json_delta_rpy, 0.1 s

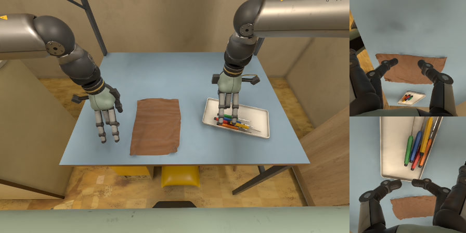R 526 -188 95, -4 0 -100, -100 2 4, 19, tips 0 -21 129, 23 102 129, 0 15 130, -23 102 129. L 465 207 93, 0 -14 -99, 100 0 0, 43, tips 0 32 145, 23 -103 129, 0 -29 147, -23 -103 129. Base. Camera 127 0 573, 57 -1 -82, -1 -100 0

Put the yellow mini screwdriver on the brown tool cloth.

{"right": {"position": {"x": -1.7, "y": -4.2, "z": 0.3}, "rotation": {"roll": 0.0, "pitch": 0.3, "yaw": -1.5}, "grip": 0.13, "middle": {"middle_x": 0.0, "middle_y": -1.9, "middle_z": -1.0}, "ring": {"ring_x": 0.0, "ring_y": -0.7, "ring_z": 1.1}}, "left": {"grip": 0.35}}
